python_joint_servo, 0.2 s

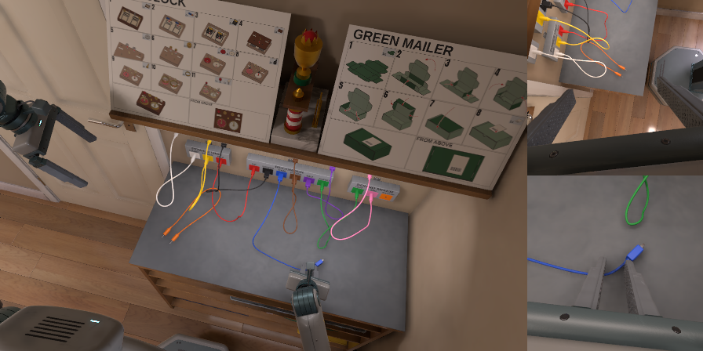R joints -10 36 -7 125 15 -70 31, 517 -376 18, 65 -6 -76, -8 -100 0, 28. L joints 119 65 -90 114 121 -84 -19, 504 271 489, 13 -41 -90, -96 -29 0, 128. Torso joints 765. Base. Camera 81 -250 1285, 52 8 -85, 21 -98 4
right.servo_j([-0.174, 0.631, -0.117, 2.190, 0.256, -1.228, 0.545])
right.gripper.move(0.028)
left.servo_j([2.080, 1.126, -1.568, 1.992, 2.119, -1.472, -0.331])
left.gripper.move(0.128)
torso.move(0.765)
base.move(0.000, 0.000, 0.000)

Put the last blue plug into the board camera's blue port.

right.servo_j([-0.170, 0.631, -0.115, 2.201, 0.257, -1.245, 0.550])
